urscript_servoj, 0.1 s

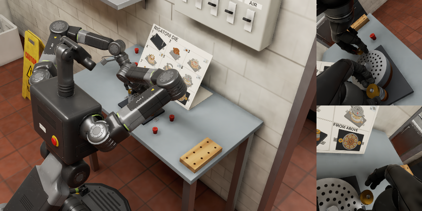R joints 125 16 -109 118 85 -99 142, 431 -75 77, 0 0 -100, 70 -72 0, 49, tips 17 14 124, 24 77 125, 6 78 126, -10 41 64, -21 39 59. L joints 116 45 -105 111 120 -51 -33, 431 76 79, -1 0 -100, -3 100 0, 28, tips 20 -25 124, 24 -68 125, 4 -69 125, -10 -43 56, -22 -42 51. Torso joints 186. Base. Camera -431 -1054 1245, 51 54 -67, 73 -68 0
servoj([2.1899, 0.2834, -1.9043, 2.0536, 1.4853, -1.7206, 2.4810]) # right
rq_move(126) # right
set_thumb([0.017, 0.014, 0.124]) # right
set_index([0.024, 0.077, 0.125]) # right
set_middle([0.006, 0.078, 0.126]) # right
set_ring([-0.010, 0.041, 0.064]) # right
set_little([-0.021, 0.039, 0.059]) # right
servoj([2.0258, 0.7858, -1.8244, 1.9340, 2.0901, -0.8872, -0.5704]) # left
rq_move(180) # left
set_thumb([0.020, -0.025, 0.124]) # left
set_index([0.024, -0.068, 0.125]) # left
set_middle([0.004, -0.069, 0.125]) # left
set_ring([-0.010, -0.043, 0.056]) # left
set_little([-0.022, -0.042, 0.051]) # left
set_torso([0.186])
set_base([0.000, 0.000, 0.0000])

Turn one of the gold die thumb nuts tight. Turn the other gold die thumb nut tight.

servoj([2.1992, 0.3763, -1.9053, 2.1621, 1.3458, -1.6039, 2.2555]) # right
rq_move(136) # right
set_thumb([0.016, 0.016, 0.125]) # right
set_index([0.024, 0.076, 0.126]) # right
set_middle([0.006, 0.077, 0.126]) # right
set_ring([-0.010, 0.040, 0.065]) # right
servoj([2.0737, 0.7943, -1.8220, 1.9541, 2.0763, -0.8913, -0.4835]) # left
rq_move(106) # left
set_thumb([0.016, -0.011, 0.124]) # left
set_index([0.023, -0.084, 0.125]) # left
set_middle([0.006, -0.083, 0.125]) # left
set_ring([-0.010, -0.043, 0.060]) # left
set_little([-0.021, -0.039, 0.056]) # left
set_base([0.000, 0.000, 0.0001])
